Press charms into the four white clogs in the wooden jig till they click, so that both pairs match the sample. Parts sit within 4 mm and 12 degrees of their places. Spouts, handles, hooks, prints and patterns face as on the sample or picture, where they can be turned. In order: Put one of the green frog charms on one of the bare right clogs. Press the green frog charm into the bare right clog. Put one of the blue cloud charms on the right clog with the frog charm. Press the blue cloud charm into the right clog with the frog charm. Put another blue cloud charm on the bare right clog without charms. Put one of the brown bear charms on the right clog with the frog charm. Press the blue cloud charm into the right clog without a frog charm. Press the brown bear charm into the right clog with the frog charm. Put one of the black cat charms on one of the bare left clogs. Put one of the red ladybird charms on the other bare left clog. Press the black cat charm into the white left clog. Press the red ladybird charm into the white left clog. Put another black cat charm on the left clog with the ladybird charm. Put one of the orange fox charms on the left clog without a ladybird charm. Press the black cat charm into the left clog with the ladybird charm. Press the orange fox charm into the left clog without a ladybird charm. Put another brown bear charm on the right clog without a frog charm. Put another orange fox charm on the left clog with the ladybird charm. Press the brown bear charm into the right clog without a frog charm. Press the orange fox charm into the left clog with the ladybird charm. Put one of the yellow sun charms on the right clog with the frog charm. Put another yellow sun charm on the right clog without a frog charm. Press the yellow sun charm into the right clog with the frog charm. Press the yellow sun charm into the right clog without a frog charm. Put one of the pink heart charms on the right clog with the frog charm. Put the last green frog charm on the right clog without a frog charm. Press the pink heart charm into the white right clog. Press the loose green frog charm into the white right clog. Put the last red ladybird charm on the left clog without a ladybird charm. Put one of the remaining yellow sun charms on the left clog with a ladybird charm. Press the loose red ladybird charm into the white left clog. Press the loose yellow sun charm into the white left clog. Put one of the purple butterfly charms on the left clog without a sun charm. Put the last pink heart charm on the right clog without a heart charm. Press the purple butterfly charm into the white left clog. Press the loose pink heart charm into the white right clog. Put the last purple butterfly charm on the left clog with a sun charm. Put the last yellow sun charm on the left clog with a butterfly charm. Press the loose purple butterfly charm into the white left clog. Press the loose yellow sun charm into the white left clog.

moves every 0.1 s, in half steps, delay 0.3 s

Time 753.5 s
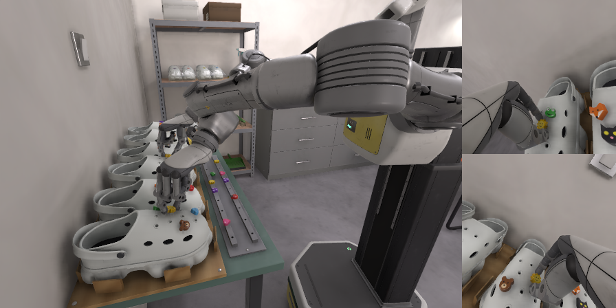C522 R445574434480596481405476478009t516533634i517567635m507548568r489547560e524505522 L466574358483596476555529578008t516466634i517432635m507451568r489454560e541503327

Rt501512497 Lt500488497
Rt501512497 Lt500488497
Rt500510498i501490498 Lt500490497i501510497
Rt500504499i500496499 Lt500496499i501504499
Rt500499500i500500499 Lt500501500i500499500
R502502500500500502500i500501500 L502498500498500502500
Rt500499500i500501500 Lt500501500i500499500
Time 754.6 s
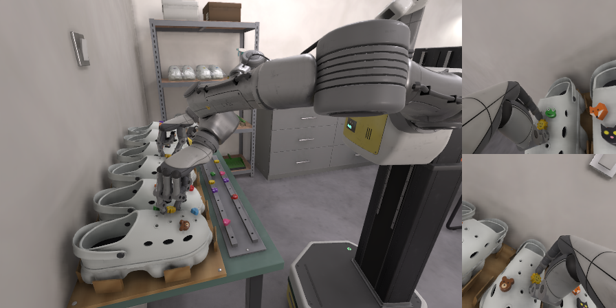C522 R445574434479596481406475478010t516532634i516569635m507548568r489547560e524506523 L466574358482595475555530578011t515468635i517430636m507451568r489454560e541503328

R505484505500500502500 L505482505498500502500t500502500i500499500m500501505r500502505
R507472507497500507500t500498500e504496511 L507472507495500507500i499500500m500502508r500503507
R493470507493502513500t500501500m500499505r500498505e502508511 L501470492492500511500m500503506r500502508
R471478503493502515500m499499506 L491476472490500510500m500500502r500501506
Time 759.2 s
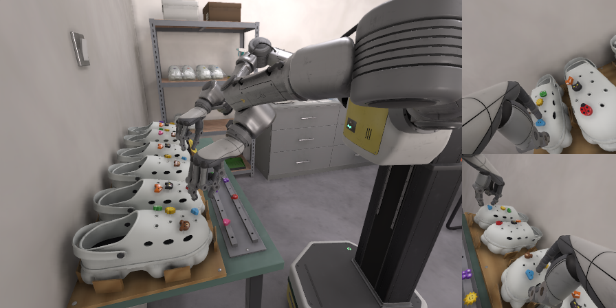C522 R463572445489597481441478422017t515528634i517574636m507547580r489544571e534489534 L484574370484598486581521555015t515471635i516427636m507453580r489457571e550499318

R524516511509468498500 L526530521508522491500
R526516511509468498500e490494468 L527534519506520491500
R527516509509468496500e488500469 L525534517506518491500
R524520511509468496500e487508473 L520534514505514493500
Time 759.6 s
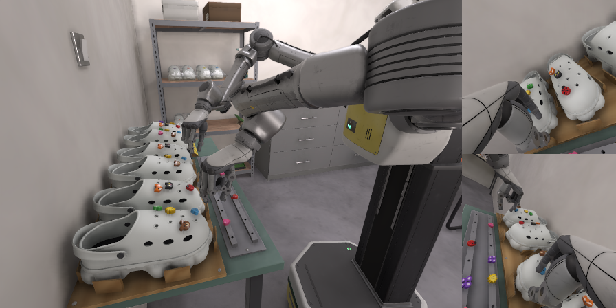C522 R468576447494599485462483409017t515528634i517574636m507547580r489544571e533483528 L491580375490599493590512542015t515471635i516427636m507453580r489457571e553501315

R527522509509468498500e486516479 L516536511503512494500
R527526509509468498500e485524485 L511532508503510494500
R525528509509470498500e484528487 L507524505503506496500
R523530508509472498500e484534489 L504516501502504498500
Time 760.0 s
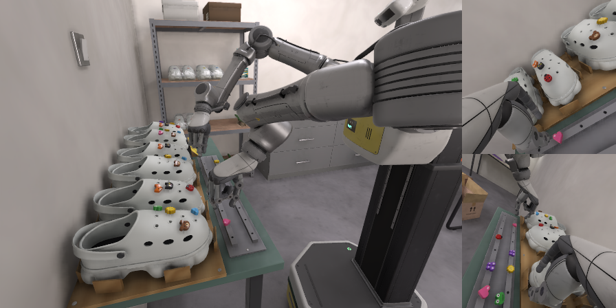C522 R474581449499600491488491401017t515528634i517574636m507547580r489544571e531484524 L496590379496600498595505529015t515471635i516427636m507453580r489457571e553505313

R521530508507474497500e483538491 L504510501
R515530505507478497500e483542493
R511530504504484499500e485540495
R508522501502490498500e489532496
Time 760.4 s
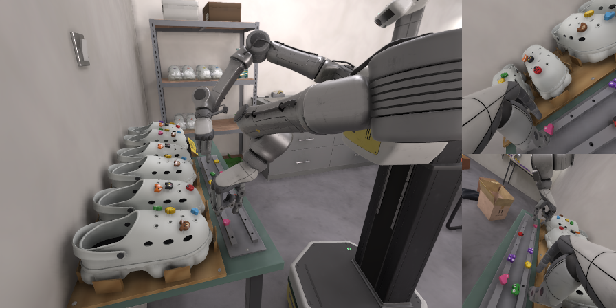C522 R479587451502600497508497400017t515528634i517574636m507547580r489544571e529490523 L497594379497600499596503526015t515471635i516427636m507453580r489457571e553507313

R504514501502494498500e491528496
Re494518497
hold
hold
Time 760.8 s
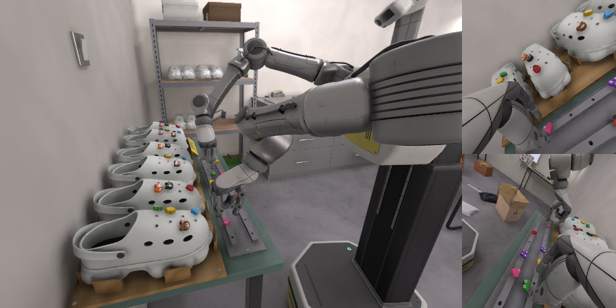C522 R481593452503600501519500402017t515528634i517574636m507547580r489544571e527496522 L497594379497600499596503526015t515471635i516427636m507453580r489457571e553507313

hold
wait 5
R502512500 L502510502500498500500
R502524502498504500500e494538511 L502520502500496500500
R502532502e493544513 L502524502500496500500
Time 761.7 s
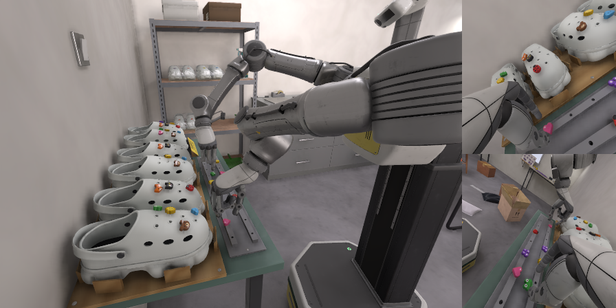C522 R481593452503600501519500402017t515528634i517574636m507547580r489544571e527496522 L497594379497600499596503526015t515471635i516427636m507453580r489457571e553507313

R502532502i500498500 L502524502t500498500i500503500
R504524501500502502500t501504500i500495500 L502518500t501495500i500506500
R504514501 L504510499t501495500
Ri500495500 L504502501t501494500i501506500
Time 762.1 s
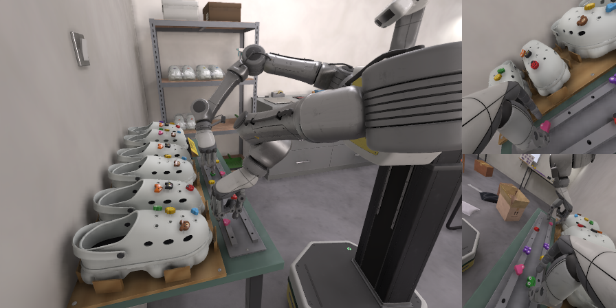C522 R481599452504600500518499402017t515528634i517574636m507547580r489544571e525503524 L497598380498600500596502529015t515471635i516427636m507453580r489457571e551510314

Rt500503500i500495500 Lt501495500i500502500
Rt500503500i500494500 Lt500497500
R502496500t500501500i500498499 L502498502500498500500t500496498i501507498
R502490500t500505499i501494498m500500498r500500499 L502490500t501492497i502512496m500500497r500500497
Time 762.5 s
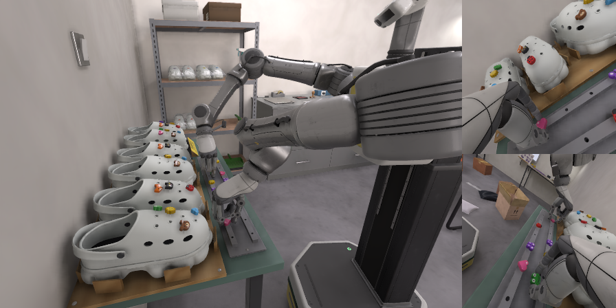C522 R481602452503600500517499401011t515531634i517568636m507547580r489544571e525504525 L497601379497600500596503528007t516466635i517432636m507453580r489457571e551511314

R502480500t501510497i502491496m500500496r500500497 L502480500t501488496i502515495
R502468500t501511497i502490497 L502468502t501488497i502513496m500500496r500500497
R504462501t501512497i502489497m500500497r500500497 L502462502t501488497m500500497r500500497
R504470501t501511497i501489497m500500497r500500497 L502468500t501488497m500500497r500500497
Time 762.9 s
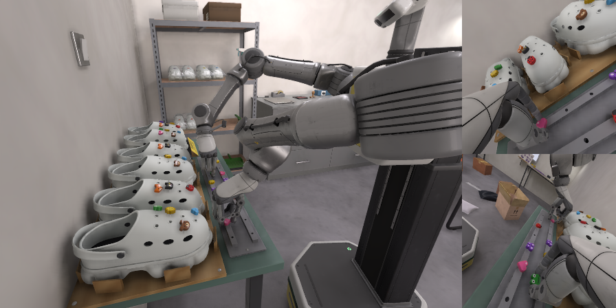C522 R481600452503600500517499401009t515532634i517566635m507547579r489544570e526503525 L497599379498600500596502529006t516466634i517434635m507453578r489457569e551510314

R502480500t501511497m500500497r500500497 L502478500t501491498i501508498m500500497r500500497
R500490502t501511497m500500497r500500497 Lt501494499i501505499m500500497r500499497
Rt501511497m500500497r500501497 Lm500500497
L502498500r500499499
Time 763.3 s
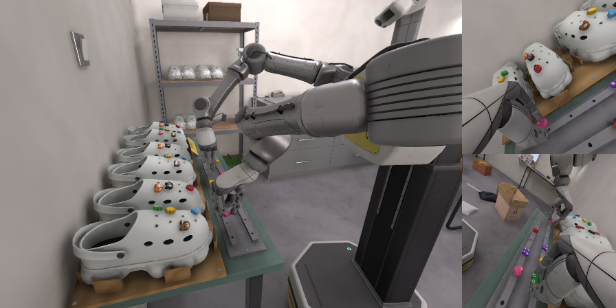C522 R481593452503600500517499401009t516532634i517566635m507547575r489544566e527498525 L497593379497600500596503529006t516466634i517434636m507453574r489457566e552507313

R504498501t501511497m500500497r500501497 Lr500499500
Rt501511497m500500497
R502494500500502502500t501511497m500500497r500501498 L502492500
R502488500497506504500t501511497m500501497 L502486500500500502500
